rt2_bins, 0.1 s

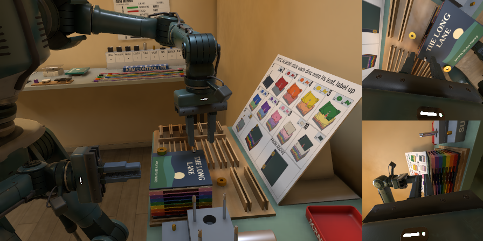R 356 -7 108, 93 36 1, 5 -10 -99, 8. L 470 119 133, 0 0 -100, -85 -53 0, 38. Base. Camera 603 -435 421, -28 88 -39, 96 29 -5

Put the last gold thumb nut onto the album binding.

0 128 128 128 128 128 128 234 139 130 129 128 128 169 167 128 128 128
